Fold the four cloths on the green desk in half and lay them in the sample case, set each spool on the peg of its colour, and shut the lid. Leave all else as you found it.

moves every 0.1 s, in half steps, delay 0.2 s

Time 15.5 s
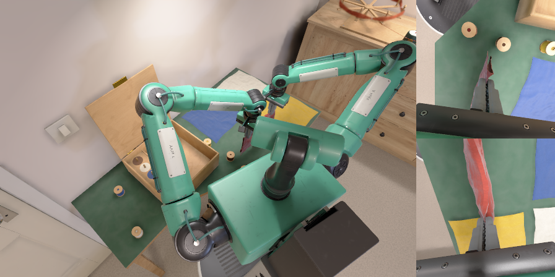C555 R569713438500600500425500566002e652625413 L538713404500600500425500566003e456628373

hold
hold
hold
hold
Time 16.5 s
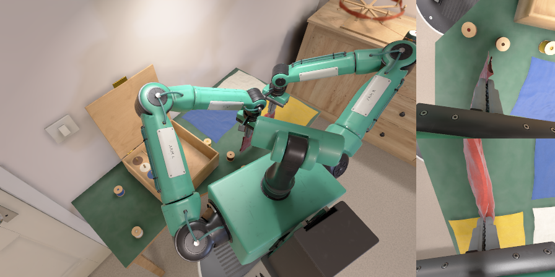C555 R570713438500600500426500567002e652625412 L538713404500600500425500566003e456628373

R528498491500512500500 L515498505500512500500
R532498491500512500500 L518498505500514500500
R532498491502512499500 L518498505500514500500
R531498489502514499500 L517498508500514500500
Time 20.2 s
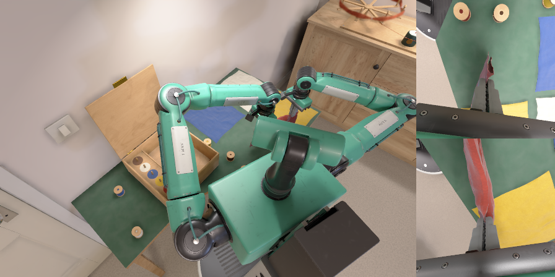C555 R593713433500600500452500588002e679672401 L551713412500600500452500588002e468634380

Re500510500 Le501502502
Re500494500
R500498500
hold
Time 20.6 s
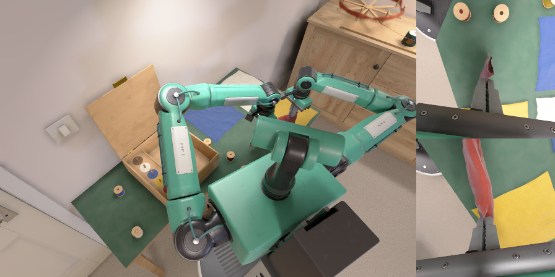C555 R593713433499600500453500588002e679675401 L551713412500600500452500588002e468634380

R499500498
R499500498498500501500
hold
R497500499
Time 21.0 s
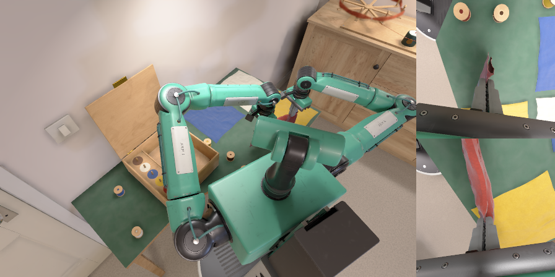C555 R593713434499600500453500588002e679674401 L551713412500600500452500588002e468634380

Re498502501 Le501502502
R498498501500502500500e498516504 Le503502501
R498498501e496524505 Le504502502
R498498501e498512504 L501500497
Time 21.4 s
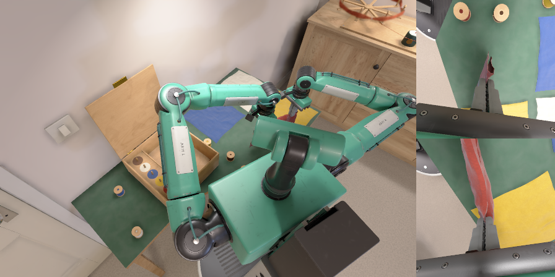C555 R592713434499600499453500588002e679673401 L551713412500600500452500588002e468634380

R497498499
R496498501
Re499496503 Le500502500
R498498501
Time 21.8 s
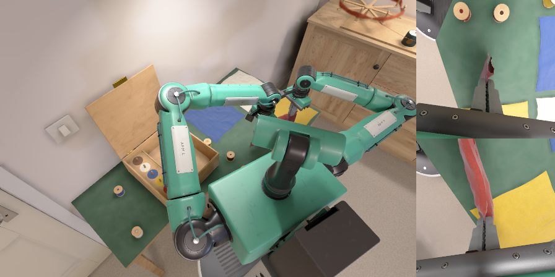C555 R592714435499600499453500588002e678676403 L552713412500600500452500588002e468634380

R498496501
R497498499e499496503 Le502502499
R497498499500498500500e499498503
R498496501e499500503
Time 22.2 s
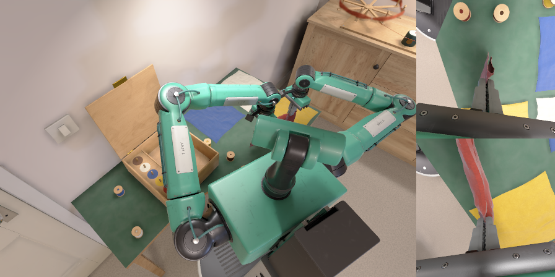C555 R592714435499600499453500588002e677675403 L551713412500600500452500588002e468634380

R498496501502500499500e499502506
Re499502506
R497498499e499502503
Re499502503
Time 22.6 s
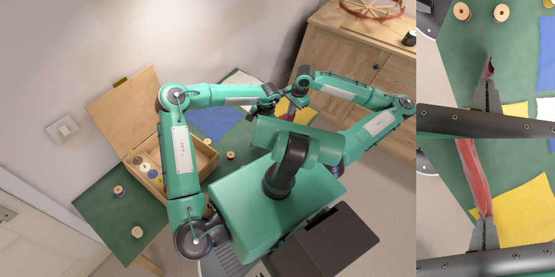C555 R591713436499600500452500588002e677675404 L552713412500600500452500588002e468634380

R500496500e499502503
Re499502503
R499498498e499500503
Re499500503
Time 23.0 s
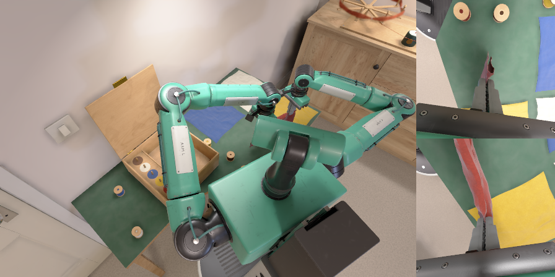C555 R591713436499600500452500588002e677675404 L552713412500600500452500588002e468634380

Re497498502
Re499500503
Re501500502
Re501500502
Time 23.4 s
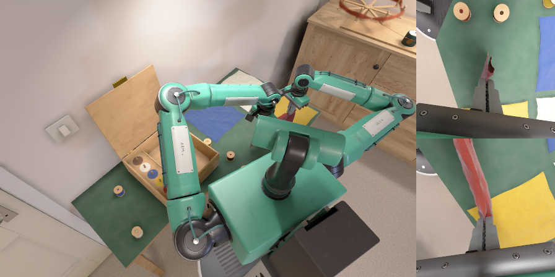C555 R591713437499600500452500588002e677675404 L552713412500600500452500588002e468634380

Re499500503
hold
hold
R495494496502502499500 L494494499500502500500
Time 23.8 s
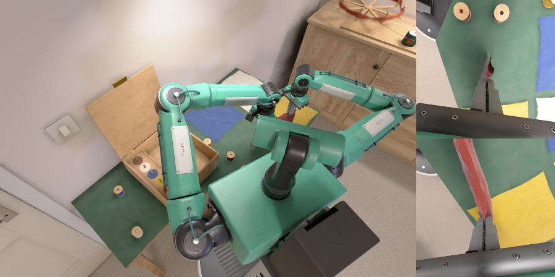C555 R591713437499600500452500588002e677675404 L552713412500600500452500588002e468634380

R491490494 L487490499500504500500
R483484492500506500500 L477486501500506500500
R475478490500510500500 L468480502500508500500
R468472488499512498500 L458472506500512500500
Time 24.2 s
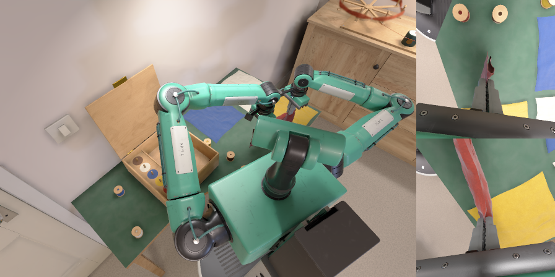C555 R589712436500600500455500589002e675676406 L549712412500600500454500589002e465634379

R463468484500514500500 L451468506500516500500
R456466481500516500500 L444464506498516501500
R451462480500518500500 L441462508498518501500
R448464479500520500500e445502555 L436464508500520500500
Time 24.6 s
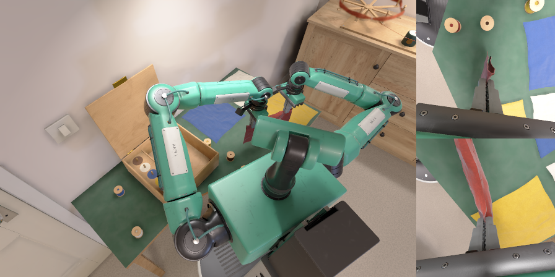C555 R581705433500600500464500593002e667681416 L538705414500600500464500593002e456632376

R447466477500520500500e451484549 L434466509500520500500
R445468474500520500500e447472547 L436468508501520502500
R445474474500520500500e446466542 L438472507501520502500
R443480475500520500500e450462537 L438480507500520500500e476500489
